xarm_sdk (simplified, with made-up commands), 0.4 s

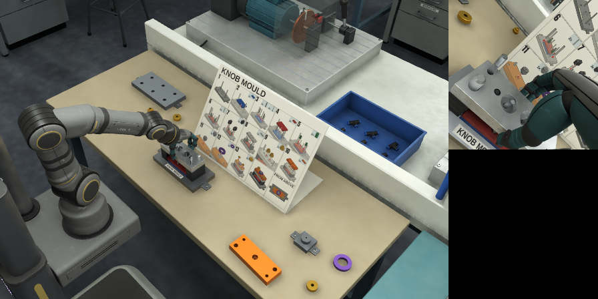R 395 -49 82, -1 1 -100, 100 0 -1, 57, tips 13 4 105, 18 74 105, 4 74 105. Base. Camera -245 -883 1151, 49 50 -71, 71 -70 0
arm.set_servo_cartesian([395.3, -48.8, 81.6, -179.6, -0.9, 90.2])
arm.set_gripper_position(604)
arm.move_thumb(13.4, 4.2, 104.8)
arm.move_index(17.9, 74.0, 105.2)
arm.move_middle(3.9, 74.1, 105.4)
base.move(0.0, 0.0, 0.0)

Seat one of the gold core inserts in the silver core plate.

arm.set_servo_cartesian([395.1, -49.2, 99.3, -179.6, -0.9, 90.2])
arm.set_gripper_position(691)
arm.move_thumb(12.3, -0.3, 104.5)
arm.move_index(17.9, 78.2, 105.3)
arm.move_middle(3.9, 78.9, 105.5)
base.move(0.0, -0.1, 0.0)
